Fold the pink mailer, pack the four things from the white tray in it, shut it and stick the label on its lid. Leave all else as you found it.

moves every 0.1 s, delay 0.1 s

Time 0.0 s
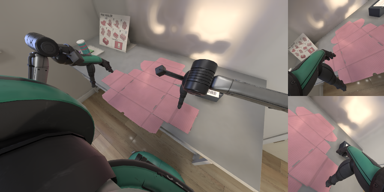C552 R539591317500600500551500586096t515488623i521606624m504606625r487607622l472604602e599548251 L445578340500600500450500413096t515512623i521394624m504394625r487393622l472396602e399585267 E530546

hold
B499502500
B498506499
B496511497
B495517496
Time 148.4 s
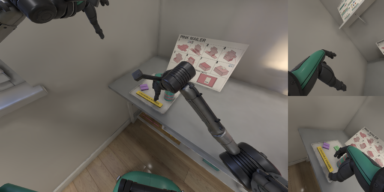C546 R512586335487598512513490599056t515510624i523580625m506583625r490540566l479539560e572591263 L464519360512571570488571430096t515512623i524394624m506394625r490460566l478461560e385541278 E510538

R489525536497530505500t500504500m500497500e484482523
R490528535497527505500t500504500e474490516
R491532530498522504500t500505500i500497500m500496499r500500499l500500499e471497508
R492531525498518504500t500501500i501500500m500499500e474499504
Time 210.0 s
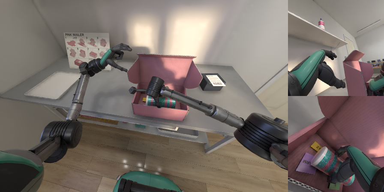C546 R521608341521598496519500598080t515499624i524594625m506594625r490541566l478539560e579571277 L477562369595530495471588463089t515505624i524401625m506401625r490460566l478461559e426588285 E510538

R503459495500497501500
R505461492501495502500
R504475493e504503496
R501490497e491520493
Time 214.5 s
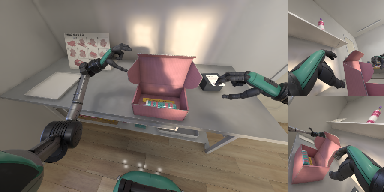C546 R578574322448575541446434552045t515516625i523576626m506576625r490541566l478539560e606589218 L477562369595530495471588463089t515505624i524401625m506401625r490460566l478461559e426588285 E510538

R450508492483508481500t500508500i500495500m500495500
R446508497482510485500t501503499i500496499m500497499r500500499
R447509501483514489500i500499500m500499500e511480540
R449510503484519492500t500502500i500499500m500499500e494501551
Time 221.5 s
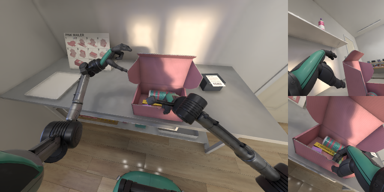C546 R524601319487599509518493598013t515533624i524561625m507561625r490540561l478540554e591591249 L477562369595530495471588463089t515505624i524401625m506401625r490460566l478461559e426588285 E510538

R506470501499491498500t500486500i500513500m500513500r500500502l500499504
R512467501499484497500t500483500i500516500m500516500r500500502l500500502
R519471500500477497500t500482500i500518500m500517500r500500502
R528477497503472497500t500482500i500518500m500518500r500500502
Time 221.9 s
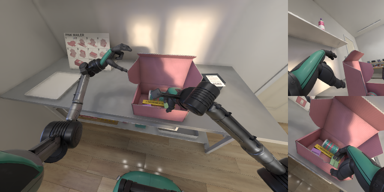C546 R527592319489599507505494600039t515520624i524574625m506574625r490540564l478539559e594588252 L477562369595530495471588463089t515505624i524401625m506401625r490460566l478461559e426588285 E510538

R536481495506470498500t500482500i500518500m500518500
R542484492509470499500t500486500i500513500m500514500
R547485490512471501500t500491500
R550488490515474504500i500503500
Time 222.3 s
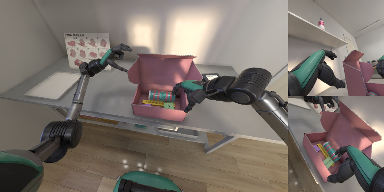C546 R540583318489599510464487593083t515498624i524596625m506596626r490540566l478539559e609579240 L477562369595530495471588463089t515505624i524401625m506401625r490460566l478461559e426588285 E510538

R552489492517478507500e522477434
R552489495518484510500e497509446
R552492497517489514500e477536461
R551494501516492517500
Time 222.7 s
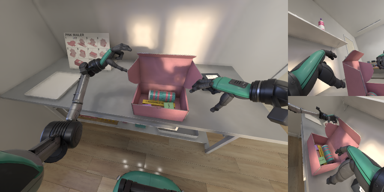C546 R560577315475593527439463570090t515494624i524599625m507599626r490540566l479539559e618572215 L477562369595530495471588463089t515505624i524401625m506401625r490460566l478461559e426588285 E510538

R547495507515493520500
R533492519512493523500
R517490534508492526500
R501487548504491527500
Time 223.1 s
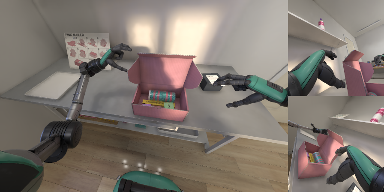C546 R578573319448574542448433553090t515494624i524599625m507599626r490540566l479539559e607587213 L477561369595530495471588463089t515505624i524401625m506401625r490460566l478461559e426588285 E510538

R491485557501491528500
R485484556499491527500
R485486550499492524500
R487490537499495517500
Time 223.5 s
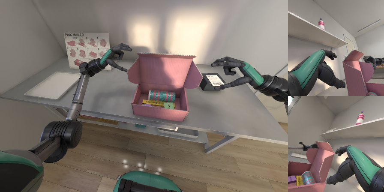C546 R576566340419546536472415546090t515494624i524599625m507599626r490540566l479539559e600590239 L477562369595530495471588463089t515505624i524401625m506401625r490460566l478461559e426588285 E510538

R491494524500497511500
R495497512500498506500
hold
hold
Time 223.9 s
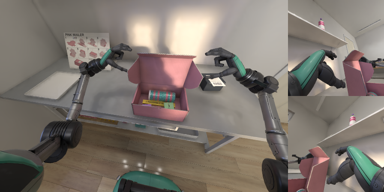C546 R572563351409530530486411544090t515494624i524599625m507599626r490540566l479539559e593588253 L477562369595530495471588463089t515505624i524401625m506401625r490460566l478461559e426588285 E510538

R499500500
hold
R491500501 L508500498
R480501502 L518501496
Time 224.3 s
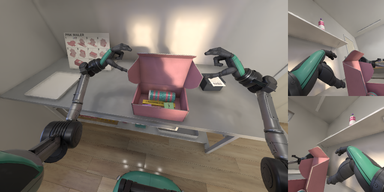C546 R572563352409530530486412545090t515494624i524599625m507599626r490540566l479539559e593588253 L477562369595530495471588463089t515505624i524401625m506401625r490460566l478461559e426588285 E510538

R473501503500501500500 L525501494
R471500503 L526501493
R471500503e493506498 L526501493
R471501503 L526501494
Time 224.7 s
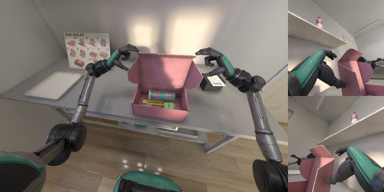C546 R561563353410530531486412545090t515494624i524599625m507599626r490540566l479539559e589591252 L487562367595530495471588463089t515505624i524401625m506401625r490460566l478461559e429591283 E510538

R478504495502500500500 L518504487503500499500
R486509482505500499500 L507509479506500499500
R491512473508501499500 L499513472509500498500e496517476
R492511470511500499500t501500500 L497512469511500498500e496516474
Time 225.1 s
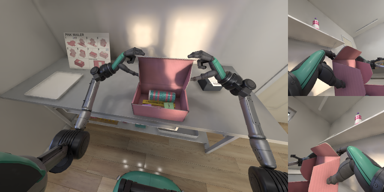C546 R553566349410530532485410541090t514494624i524599625m507599626r490540566l479539559e586594249 L493565360596529497471590468089t515505624i524401625m506401625r490460566l478461559e432595279 E510538

R493512470512500498500 L496512469512500497500
R493514471513500498500 L497514471512500497500
R493517473513500498500 L497517472513500497500
R493519474514499497500t502501501 L497519473514501498500t502500500
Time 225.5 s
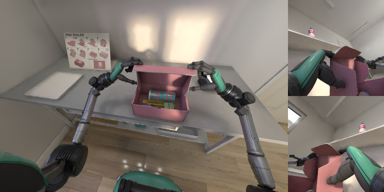C546 R550571337411526538483405525091t514494624i524600625m506599626r490540566l479539559e582601239 L491570348597526503475596484090t514506624i523399625m506401625r490460566l478461559e431601268 E510538

R495520476512499495500i500498500 L496520476512501500500
R497519478508499492500 L495520478510501504500t502500501i501503501
R499516480503500488500i500499500m500500499 L494517481507501510500
R501513482498500485500t500504501i500498501m500498500e520495480 L492514483504500516500i500504501
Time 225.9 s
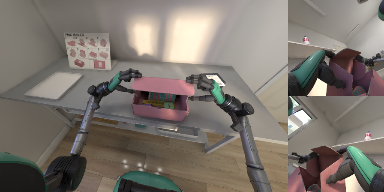C546 R548579327413528541474404510090t515494625i524599625m506600625r490540566l479539559e579605231 L489578339596527507473596500092t515507624i524399625m506401625r490460566l478461559e432605259 E510538

R502511483493500482500t500508501i500496501m500496500r500500498l500500498 L491511485501500520500
R504510484491501479500t500508501i500495501m500495501r500500497l501500497 L491509487499499523500t500497501m500503500
R504509485490501478500t500497499i500502500m500501500r500500499l501500500 L491509488499499524500t499494501i499505501m500504500r500499498l500500498
R504509486490501478500m500501500r500500502l500500502 L491508489499499524500r500500497
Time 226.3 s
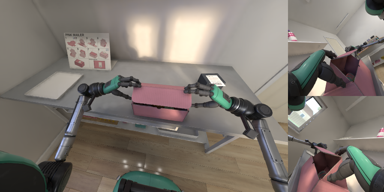C546 R550585320425554538449416519080t515502626i524596626m506598625r490540563l479539557e588601222 L485584333584554508446584501088t516505625i524400625m506403625r490460566l478461559e421604255 E510538

R502507490492501485500m500501500l500500502 L494506493499499517500t499503499i499500500m500497500r500500499l501500500
R501502496 L497502498499500508500t500505498r500500502
R501489507499500499500 L500490507t500504499r500500502l500500502
R503474518i500499500 L503474518i500502500
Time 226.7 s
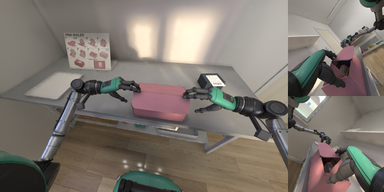C546 R551586318437570534436428527090t515495625i524600626m506600625r490540566l479539559e597596220 L483585331571570508430572500090t515505624i524399625m506401625r490460566l479461559e413599257 E510538

R505465526m500499500 L505464526
R506463528500499500500 L505463529i499503501
R511466525 L499465528500499500500m500501500
R517469520 L491468525
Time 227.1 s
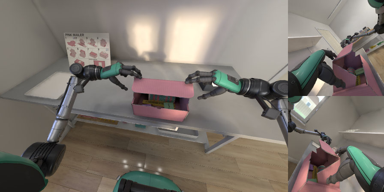C546 R553573327436570533435429526089t515495625i524599626m506599625r490540566l479539559e600592231 L484572340571570507430572500090t515505625i524401625m506400625r490460566l478461560e414595268 E510538

R524475512 L481474520
R530482504 L473481515i500499500
R528489500 L474489509
R521494498 L480495505
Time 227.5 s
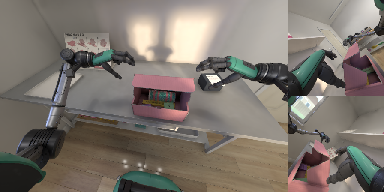C546 R564564332436570533435428526089t515495625i524599626m506599625r490540566l479539559e603586240 L476563348571570508430571500089t515505625i523401626m506401625r490460566l478461560e413588277 E510538

R512498498 L488498502
hold
L499499500
hold
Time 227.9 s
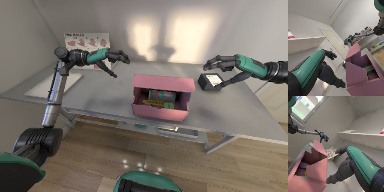C546 R568563331436570533435428526089t515495625i524599626m506599625r490540566l479539559e605585239 L472562349571570508430571500089t515505625i523401626m506401625r490460566l478461560e411587278 E510538

R500500500 L500499499
R505512510499502499500 L509489489499497501500
R511529523497505497500 L522474475497493502500e490501490
R514540532496506496500 L532467467497491504500
R514542534496506496500 L537469466497491504500
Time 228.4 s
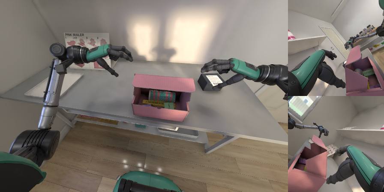C546 R571571337439572534435431531089t515495625i524599626m506599625r490540566l479539559e604585241 L477555343569572510429570493089t515505625i523401626m506401625r490460566l478461560e410587276 E510538

R508540534495506496500 L542477471497492505500
R500537533495506494500 L547484477497493505500
R487533531495504492500 L553493482497494505500
R475529529495503491500e490495520 L557500485498495506500
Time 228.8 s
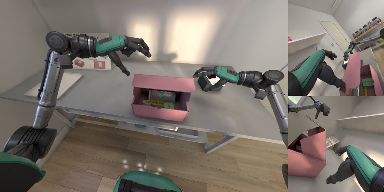C546 R574587351447578533433438541089t515495625i524599626m506599625r490540566l479539559e600584249 L495547332562577515425563483089t515505625i523401626m506401625r490460566l478461560e407584278 E510538

R468528523495502491500 L560505488498496506500
R468529516496501492500 L560508489499496505500e535498523
R473533506497500494500 L560511489499497504500
R479537498 L560512489499497503500
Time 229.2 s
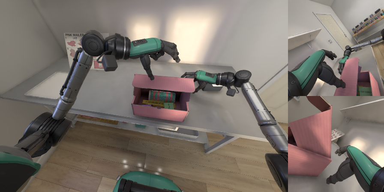C546 R562600359457586527427449546089t515495625i524599626m506599625r490540566l479539559e596583256 L520549326555582516421557477089t515505625i523401626m506401625r490460566l478461560e417581287 E510538

R487528495 L544519491499497504500
R494513497500501500500 L521528494499497504500
L503534496499495505500
L498535497498493505500
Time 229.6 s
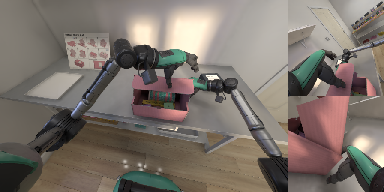C546 R557610358458587527427450547089t515495625i523600626m506599625r490540566l479539559e592587255 L534560323548586517419551471089t515505625i523401626m506401625r490460566l478461560e428584290 E510538

L500535499497492507500
Ri501499500 L501535503497491508500t499501499
L501533507496489509500t498501499
L501530512495488509500
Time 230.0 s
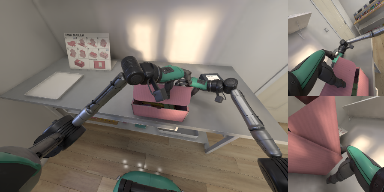C546 R557610358458587527427450547089t515495625i523599625m506599625r490540566l479539559e592587255 L533574324536591518419541458089t517505624i523401626m506401625r490460566l478461560e428587287 E510538

L501523516495488509500
L501517518496489509500t496500500
L500511516497491507500t495499500
L500507512498494504500t494498500
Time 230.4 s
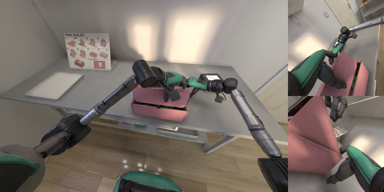C546 R557610358458587527427450547089t515495625i523599625m506599625r490540566l479539559e592587255 L534582329523596516422529444092t518508624i523401626m506401625r490460566l478461560e433587288 E510538

L500503507t494497500
Ri502499500 Lt494495501
Lt494494501
Lt494493501
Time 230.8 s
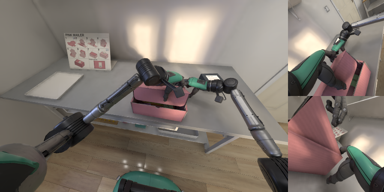C546 R558610358458587527427450547089t515495625i523599625m506599625r490540566l479539559e592587255 L533583331520597516424526440093t516509623i523401626m506401625r490460566l478461560e435586290 E510538

Ri502500500 Lt494493501
Lt494493501
Ri502500500 Lt495493501
Lt495493501
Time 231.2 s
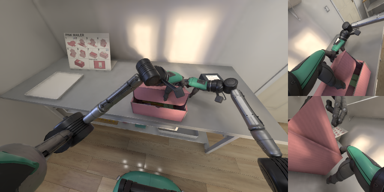C546 R558610358458587527427450547089t515495625i523599625m506599625r490540566l479539559e592587255 L533583331520597516424526440091t515507624i523401626m506401625r490460566l478461560e435586290 E510538

hold
L499502500t496493502
Ri502500500 L497509496501500498500
L496515492501499498500
